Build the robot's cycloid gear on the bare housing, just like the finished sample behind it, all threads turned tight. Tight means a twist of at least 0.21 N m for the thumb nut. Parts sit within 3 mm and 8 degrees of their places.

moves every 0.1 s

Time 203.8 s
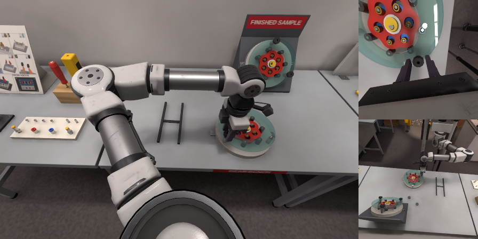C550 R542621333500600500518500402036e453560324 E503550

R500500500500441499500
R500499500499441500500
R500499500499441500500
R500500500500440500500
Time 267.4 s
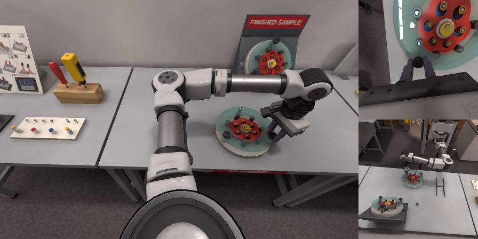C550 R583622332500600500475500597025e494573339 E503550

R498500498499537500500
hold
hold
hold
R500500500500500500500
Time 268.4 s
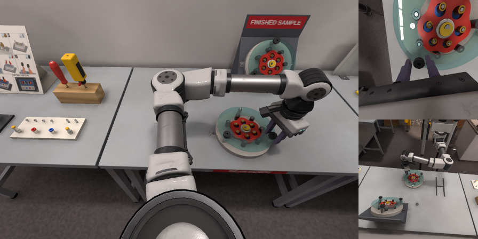C550 R583622332500600499460501591036e493573339 E503550

R500500500500444501500
R501500500500444501500
R500500500500443500500e498500500
R500500500500443500500
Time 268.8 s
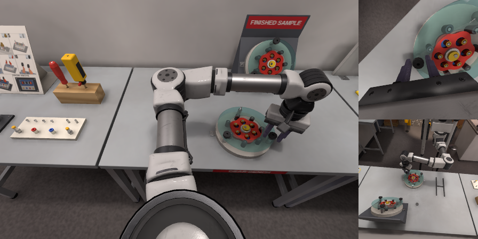C550 R583623332500600499406500535036e494572339 E503550

R500500500500443500500
R501500500500444501500
R500500500499444500500
R500500500499444500500
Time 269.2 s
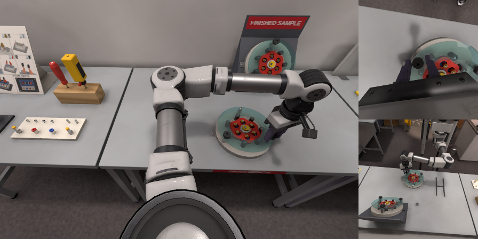C550 R583623332501600499409500458036e493570339 E503550

R499500500500443500500
R500500499500443501500
R500500500500443501500
R500500500500444501500e500498500
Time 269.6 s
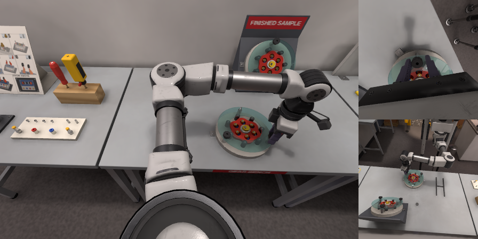C550 R583623332500600500467500406036e493567338 E503550

R500500500500444500500
R500500500500443500500
R500500500500443501500
R500500500500444501500
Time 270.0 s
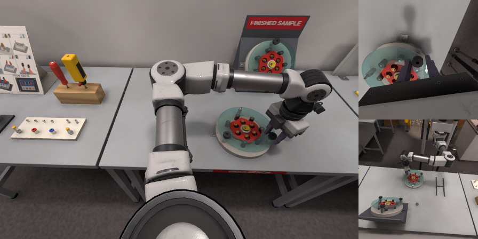C550 R583623332500600500544500410036e493566338 E503550

R500500500500444500500
R500500500500443500500
R500500500500443500500
R500500500500444501500
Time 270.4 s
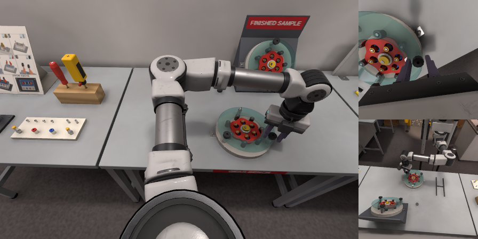C550 R583623332500600500595500469036e493562338 E503550

R500500500500447501500e501495499
R500500500500465500500
hold
R500500500500498500500
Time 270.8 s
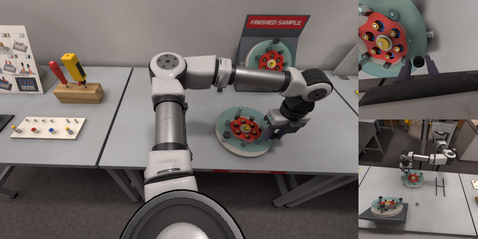C550 R583622332500600500600500510036e493560338 E503550

R500500500500500500464
hold
hold
hold
hold
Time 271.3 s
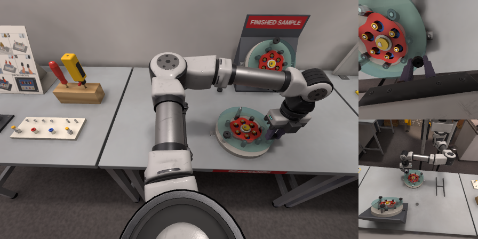C550 R583622332500600500600500510025e493560338 E503550

hold
hold
hold
R499500500500521500500
R499500500500542500500
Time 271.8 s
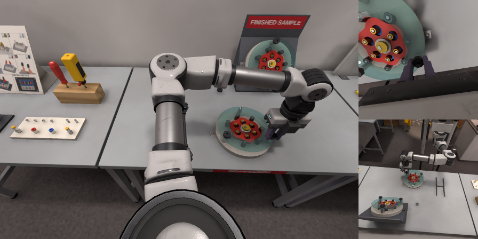C550 R583622332500600500600500492025e493561338 E503550

R499500500500553500500
R499500500500554500500
R499500500500554500500
R500500500500554499500
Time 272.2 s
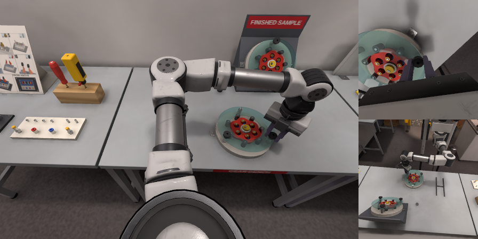C550 R583622332500600500567500426025e493563338 E503550

R500500499500554499500
R500500499500554499500
R500500499500554499500
R500500499500554499500e499511501
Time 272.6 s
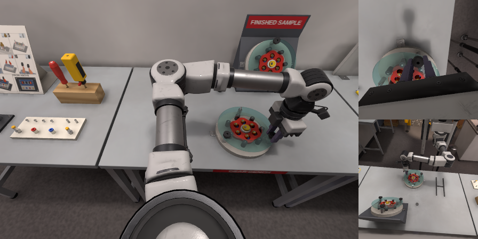C550 R583622332500600500498500400025e493565338 E503550

R501500498500554499500
R501500498499554499500
R501500498499554499500
R500500497499554499500
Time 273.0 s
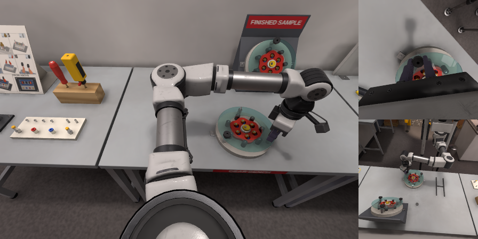C550 R583622332500600500430500429025e493568338 E503550

R500500497499554499500
R500500497499554499500
R500500496499554499500
R500500496499553499500
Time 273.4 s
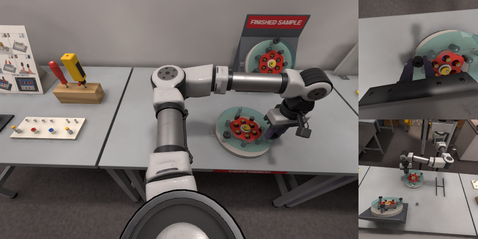C550 R583622333500600500400500496025e494570338 E503550

R499500496499551499500
R499500496499549499500
R498500496499545500500
R498500496499539500500
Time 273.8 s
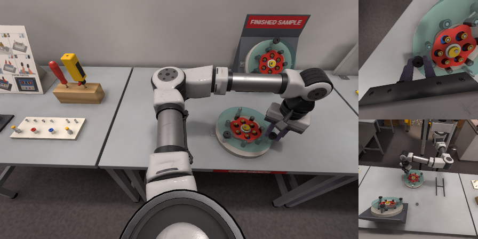C550 R583622332500600500418500557025e494571339 E503550

R498500496499524500500
R498501496499511500500
hold
hold
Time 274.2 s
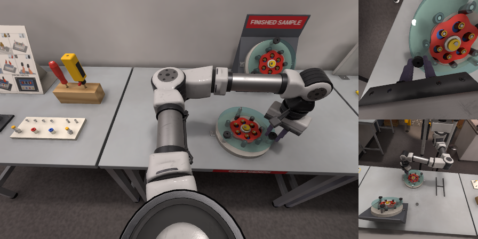C550 R583622332501600500427500568025e494571339 E503550

R500500500500500500500
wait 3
R499500500500500500510
R500500500500500500508
hold
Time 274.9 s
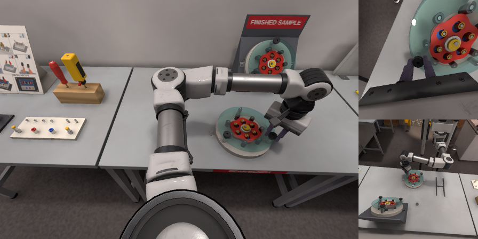C550 R583622333501600500427500568025e494571339 E503550

hold
hold
hold
R499499500500499500510
R498494501499491500500
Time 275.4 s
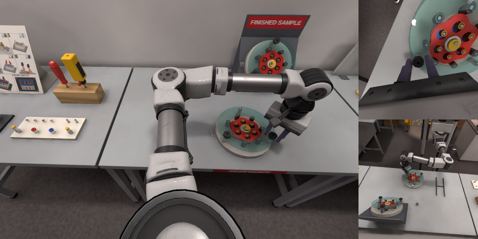C550 R583622333500600500427500568033e494571339 E503550

R496487504499479500500
R492484514499471500500
R488485527500469501500
R484490539500469501500
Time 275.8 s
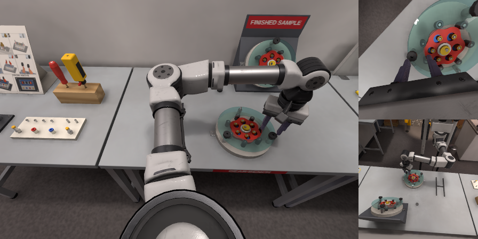C550 R580617338500600499408501539043e491568338 E503550

R481495546500469500500
R480499550500469500500
R480500550500469500500
R480500550500470500500
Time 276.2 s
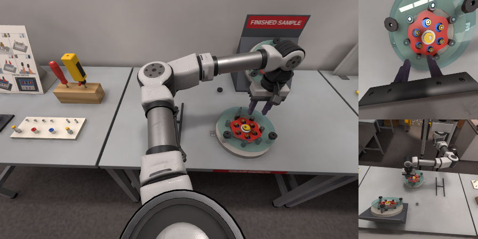C550 R573615357501600499400500496043e485566337 E503550

R480500550500469500500
R480500550501469501500
R481501549501469501500
R481501549501470500500
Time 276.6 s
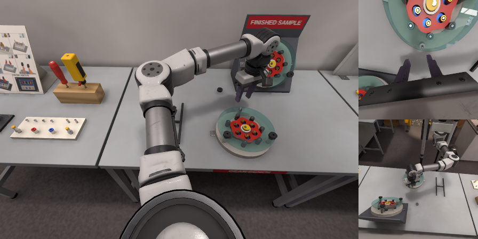C550 R564615378500600499411500454043e485565337 E503550

R480500550500470500500
R480500550500469500500
R480502549501469500500
R482508546501469501500
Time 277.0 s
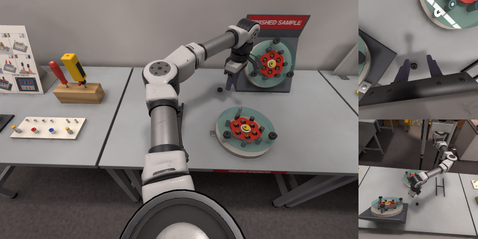C550 R556616398501600499439500420043e490565338 E503550

R484515542501469501500
R489522530501470500500
R493526518501470500500
R497521508501479500500
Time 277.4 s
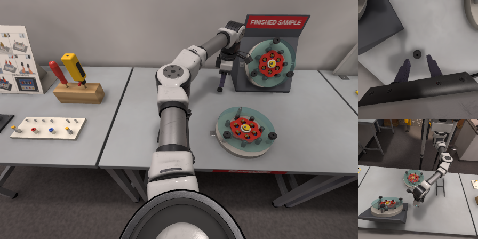C550 R550623411501600500479500402043e497569339 E503550

R500514503
hold
R500503500
R500500500500500500500
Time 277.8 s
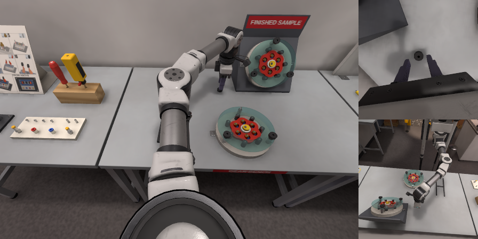C550 R550627412501600501487501401043e497571339 E503550

hold
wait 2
R501504500
R502509499
R501515499
